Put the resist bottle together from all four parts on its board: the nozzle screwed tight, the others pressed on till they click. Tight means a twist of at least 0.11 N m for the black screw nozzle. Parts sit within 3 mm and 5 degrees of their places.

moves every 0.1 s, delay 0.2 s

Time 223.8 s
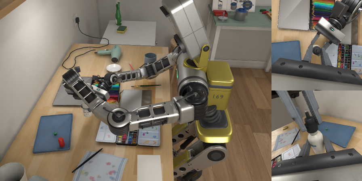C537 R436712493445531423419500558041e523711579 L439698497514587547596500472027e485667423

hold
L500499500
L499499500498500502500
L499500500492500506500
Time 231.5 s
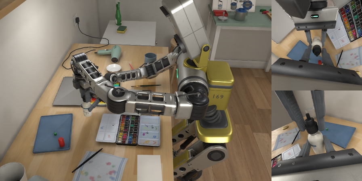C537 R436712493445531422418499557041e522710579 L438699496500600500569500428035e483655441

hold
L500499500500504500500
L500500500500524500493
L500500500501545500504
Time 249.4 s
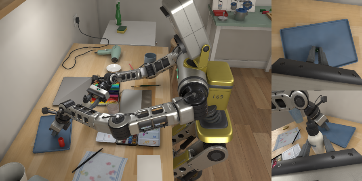C537 R436712493445531422418500557041e522711579 L400733472454587514528500596012e485675426

L520467505
L525462511500501500500
L528459516500502500500e502479485
L529460518e501477490
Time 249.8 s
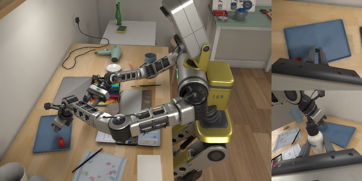C537 R436712493445531422418500557041e522711579 L405725473453587514529500596012e486672420

L529461520500501499500
L529462521500501499500
L529462523500502499500
L529463523
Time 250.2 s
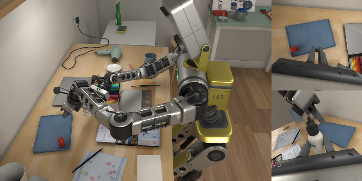C537 R436712493445531422418500557041e522711579 L417708480453587515531500595012e487663415

L530465524500502499500
L531469524
L525483520500502500500
L518496514
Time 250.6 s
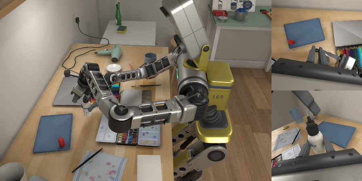C537 R436712493445531422418500557041e522711579 L429692490454587517533500594012e486655417

L509502508
hold
hold
hold
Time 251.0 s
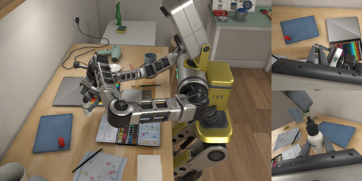C537 R436712493445531422418500557041e522711579 L437688496454587517535500594012e486653420

L500503500
L500507500
L500511500
L500512500
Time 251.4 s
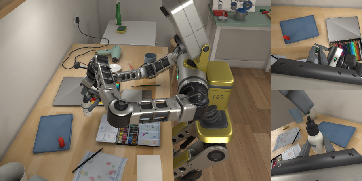C537 R436712493445531422418500557041e522711579 L437689497455587517535500594012e486653420

L500511500
L500509500
L500507500
hold
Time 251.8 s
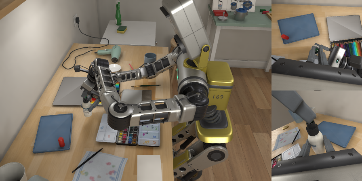C537 R436712493445532422418500558041e522711579 L437693497454587518535500594012e486656420

L500499499
L500495499
L500495500
hold
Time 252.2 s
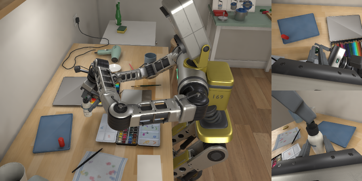C537 R436712493445531422418500557041e522711579 L437693497454587518535499594012e486656419

hold
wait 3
L500499500500500500514
hold
hold
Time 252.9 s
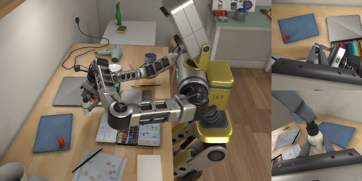C537 R436711493445531422418500557041e522711579 L437692497455588517535500594012e486655420

hold
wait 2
L504491494499499500500
L507484487499498500504
L503488473500497500500
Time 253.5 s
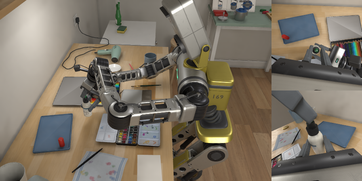C537 R436712493445531422418500558041e522711579 L437692497455587517535500594026e486655420

L495501460500496500503e511499469
L487515455500495500500
L483522458500496500503
L481528461500497500500
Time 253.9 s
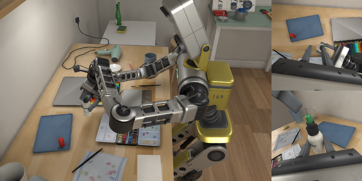C537 R436712493445531422418500557041e522711579 L438688486454588515531500595032e488654411

L479530462500497500500
L479531464500497500500
L478532466500496500504
L478534470500496500500
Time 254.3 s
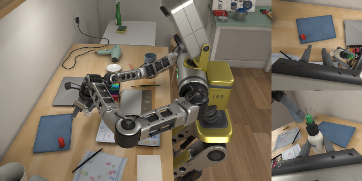C537 R436712493445531422418500557041e522710579 L430699469453588512526500597035e493659401

L478536474500497500500
L481531483500498501500
L486524492500498501500
L493512498
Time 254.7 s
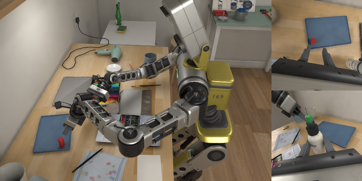C537 R436712493445531422418500558041e522710579 L420714456453588510521500598039e496666397

L498504500
hold
hold
L495509502500500500503
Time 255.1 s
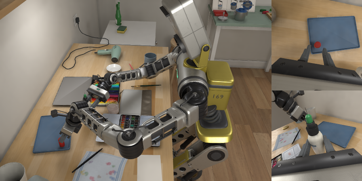C537 R436712493445531422418500557041e522710579 L417721454452587509519500598039e495669399

L490518503500500500495
L488522504
L490519503
L494512502
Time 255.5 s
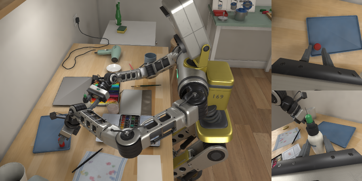C537 R436712493445531422418500558041e522710579 L414725454452587509519500598034e494671401

hold
hold
L500500500500500500483
hold
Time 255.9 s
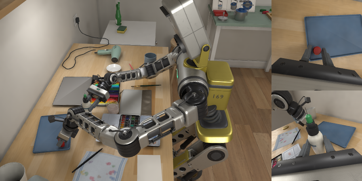C537 R436712493445531422418500557041e522710579 L412730455452587509519500598034e493673404

hold
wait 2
L501500500500500500493
hold
hold
